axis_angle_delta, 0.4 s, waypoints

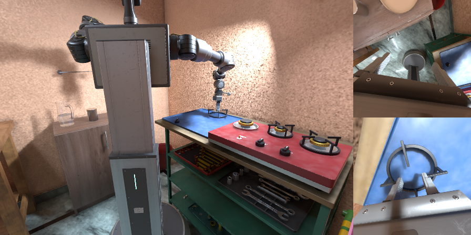R 528 -569 80, 0 0 -100, -99 15 0, 50. L 586 186 391, 0 0 -100, 0 -100 0, 110. Base. Camera -816 -188 436, 95 -2 -30, -3 -100 -2

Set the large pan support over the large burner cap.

right position: -9.7 -1.1 5.0; rotation: -0.11 0.99 -0.13 0.4; gripper: 5.5
left position: -0.2 0.0 0.0; rotation: -0.56 -0.81 0.15 0.1
base: 0.0 0.0 0.0
